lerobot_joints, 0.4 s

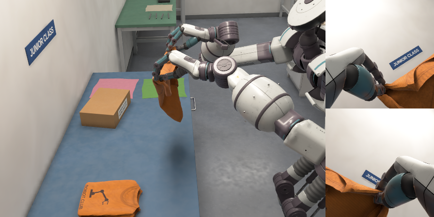R joints 93 24 -46 132 1 -102 51, 694 -17 1334, 76 0 -64, 64 0 76, 0, tips 23 50 154, 31 67 156, 6 62 155. L joints 112 73 -68 126 37 -38 60, 737 238 1330, 72 -26 -64, -61 22 -76, 0, tips 23 -52 153, 31 -70 154, 6 -61 154. Torso joints 454. Base. Camera 687 1425 1892, 3 -86 -51, -100 -2 -4
{"right_j1.pos": 93.4, "right_j2.pos": 23.7, "right_j3.pos": -46.4, "right_j4.pos": 132.2, "right_j5.pos": 1.4, "right_j6.pos": -102.0, "right_j7.pos": 51.1, "right_grip.pos": 0, "right_thumb_x.pos": 22.9, "right_thumb_y.pos": 49.7, "right_thumb_z.pos": 154.4, "right_index_x.pos": 31.3, "right_index_y.pos": 66.6, "right_index_z.pos": 155.6, "right_middle_x.pos": 6.2, "right_middle_y.pos": 62.1, "right_middle_z.pos": 154.8, "left_j1.pos": 112.0, "left_j2.pos": 73.5, "left_j3.pos": -67.8, "left_j4.pos": 126.0, "left_j5.pos": 36.8, "left_j6.pos": -38.4, "left_j7.pos": 59.8, "left_grip.pos": 0, "left_thumb_x.pos": 22.6, "left_thumb_y.pos": -52.0, "left_thumb_z.pos": 153.0, "left_index_x.pos": 30.7, "left_index_y.pos": -69.8, "left_index_z.pos": 153.7, "left_middle_x.pos": 5.8, "left_middle_y.pos": -61.4, "left_middle_z.pos": 154.0, "t1.pos": 454.4, "forward.pos": 0.0, "left.pos": 0.0, "turn_left.pos": 0.0}

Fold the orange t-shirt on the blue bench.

{"right_j1.pos": 89.8, "right_j2.pos": 28.4, "right_j3.pos": -41.8, "right_j4.pos": 137.1, "right_j5.pos": 7.1, "right_j6.pos": -99.7, "right_j7.pos": 50.0, "right_grip.pos": 0, "right_thumb_x.pos": 24.5, "right_thumb_y.pos": 80.3, "right_thumb_z.pos": 142.2, "right_index_x.pos": 29.0, "right_index_y.pos": 47.5, "right_index_z.pos": 147.4, "right_middle_x.pos": 6.7, "right_middle_y.pos": 52.4, "right_middle_z.pos": 150.0, "left_j1.pos": 111.1, "left_j2.pos": 73.0, "left_j3.pos": -66.7, "left_j4.pos": 131.5, "left_j5.pos": 34.9, "left_j6.pos": -44.2, "left_j7.pos": 63.1, "left_grip.pos": 0, "left_thumb_x.pos": 24.2, "left_thumb_y.pos": -76.6, "left_thumb_z.pos": 142.4, "left_index_x.pos": 29.5, "left_index_y.pos": -55.1, "left_index_z.pos": 147.9, "left_middle_x.pos": 6.5, "left_middle_y.pos": -53.4, "left_middle_z.pos": 149.7, "t1.pos": 454.4, "forward.pos": 0.0, "left.pos": 0.1, "turn_left.pos": 0.0}
